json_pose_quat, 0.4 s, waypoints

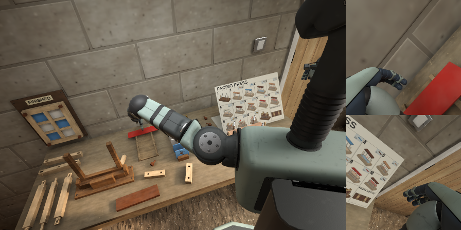R 578 -207 327, 1 0 -100, 100 0 1, 81, tips 13 -10 103, 18 89 104, 3 90 105, -11 90 102. L 473 672 72, 2 0 -100, -86 -50 -1, 64, tips 13 -1 105, 20 -78 106, 6 -78 105, -8 -34 55. Base. Camera -283 197 779, 75 25 -61, 23 -97 -12
{"right": {"position": [0.578, -0.207, 0.327], "rotation": [0.003, 0.707, 0.707, 0.001], "gripper": 0.081, "thumb": [0.013, -0.010, 0.103], "index": [0.018, 0.089, 0.104], "middle": [0.003, 0.090, 0.105], "ring": [-0.011, 0.090, 0.102]}, "left": {"position": [0.473, 0.672, 0.072], "rotation": [0.003, -0.867, 0.498, -0.008], "gripper": 0.064, "thumb": [0.013, -0.001, 0.105], "index": [0.020, -0.078, 0.106], "middle": [0.006, -0.078, 0.105], "ring": [-0.008, -0.034, 0.055]}, "base": [0.000, 0.000, 0.000]}

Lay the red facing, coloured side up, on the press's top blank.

{"right": {"position": [0.578, -0.207, 0.326]}, "left": {"position": [0.470, 0.673, 0.021], "rotation": [0.003, -0.865, 0.502, -0.011], "index": [0.020, -0.077, 0.106], "middle": [0.006, -0.077, 0.105]}}
